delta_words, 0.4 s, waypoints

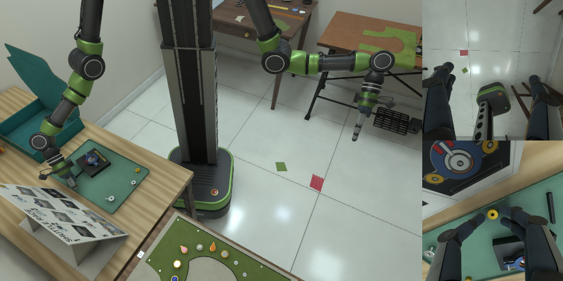R -629 991 621, -1 100 -1, -64 0 77, 25, tips 0 -22 145, 12 20 146, -12 21 146. L 548 755 715, 14 99 -9, -56 0 -83, 126, tips 0 75 145, 12 -74 147, -12 -74 147. Base. Camera 1022, -2 76 65, 100 3 0

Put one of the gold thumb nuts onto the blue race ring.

R right 1 down 4 away 1 tipaway 1 close 11t500506500i500494500m500494500 L right 1 away 1 tipaway 0 B500500500
